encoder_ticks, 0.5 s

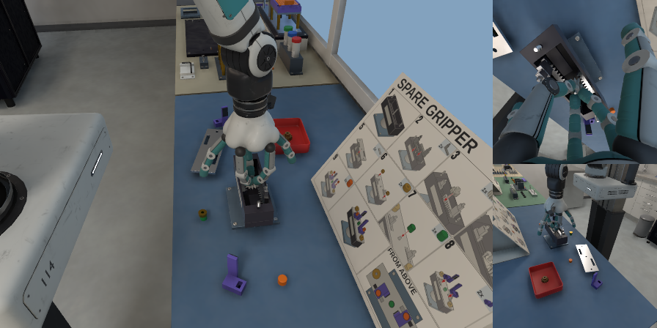R joints -38 26 124 -4 29 123, 403 252 91, 2 -3 -100, 15 -99 4, 9, tips 0 -12 147, 94 -31 143, 8 11 147, -7 11 147, -93 -30 143. Torso joints 760. Camera 364 -261 548, 4 77 -64, 100 -6 0
1621,2347,3463,1997,2383,3446,9,0,-12,147,94,-31,143,8,11,147,-7,11,147,-93,-30,143,760

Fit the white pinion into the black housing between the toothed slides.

1621,2359,3463,1996,2370,3453,0,0,-5,143,93,-31,143,4,7,144,-4,7,144,-93,-30,143,760
